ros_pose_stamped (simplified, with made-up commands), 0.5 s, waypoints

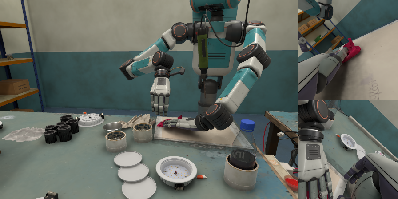R 455 -257 874, 0 0 -100, 100 -1 0, 35, tips 15 22 122, 21 73 123, 4 72 123, -13 73 120, -28 75 108. L 445 -177 746, -19 -23 -95, 62 73 -30, 26, tips 56 -104 74, 26 -140 92, 4 -150 97, -17 -141 92, -40 -120 81. Camera 1183 -225 1148, -95 -12 -30, -13 99 -1
right_pose: {position: {x: 0.4547, y: -0.2567, z: 0.8739}, orientation: {x: 0.709, y: 0.705, z: 0.001, w: 0.000}}
right_gripper: {position: 0.0353}
right_thumb: {thumb_x: 0.0146, thumb_y: 0.0223, thumb_z: 0.1223}
right_index: {index_x: 0.0213, index_y: 0.0728, index_z: 0.1233}
right_middle: {middle_x: 0.0037, middle_y: 0.0724, middle_z: 0.1228}
right_ring: {ring_x: -0.0126, ring_y: 0.0726, ring_z: 0.1197}
right_little: {little_x: -0.0277, little_y: 0.0747, little_z: 0.1077}
left_pose: {position: {x: 0.4447, y: -0.1768, z: 0.7460}, orientation: {x: -0.343, y: -0.927, z: 0.141, w: 0.052}}
left_gripper: {position: 0.0262}
left_thumb: {thumb_x: 0.0556, thumb_y: -0.1039, thumb_z: 0.0744}
left_index: {index_x: 0.0265, index_y: -0.1404, index_z: 0.0922}
left_middle: {middle_x: 0.0041, middle_y: -0.1499, middle_z: 0.0969}
left_ring: {ring_x: -0.0173, ring_y: -0.1411, ring_z: 0.0924}
left_little: {little_x: -0.0398, little_y: -0.1201, little_z: 0.0814}

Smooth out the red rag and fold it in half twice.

right_pose: {position: {x: 0.4549, y: -0.2567, z: 0.8737}, orientation: {x: 0.709, y: 0.705, z: 0.002, w: 0.000}}
right_gripper: {position: 0.0350}
right_thumb: {thumb_x: 0.0149, thumb_y: 0.0226, thumb_z: 0.1221}
right_index: {index_x: 0.0210, index_y: 0.0719, index_z: 0.1235}
right_middle: {middle_x: 0.0038, middle_y: 0.0725, middle_z: 0.1228}
right_ring: {ring_x: -0.0129, ring_y: 0.0729, ring_z: 0.1191}
right_little: {little_x: -0.0283, little_y: 0.0747, little_z: 0.1076}
left_pose: {position: {x: 0.4435, y: -0.1785, z: 0.7404}, orientation: {x: -0.337, y: -0.930, z: 0.139, w: 0.049}}
left_gripper: {position: 0.0257}
left_thumb: {thumb_x: 0.0555, thumb_y: -0.1038, thumb_z: 0.0739}
left_index: {index_x: 0.0270, index_y: -0.1397, index_z: 0.0927}
left_middle: {middle_x: 0.0043, middle_y: -0.1494, middle_z: 0.0973}
left_ring: {ring_x: -0.0178, ring_y: -0.1409, ring_z: 0.0930}
left_little: {little_x: -0.0397, little_y: -0.1196, little_z: 0.0818}
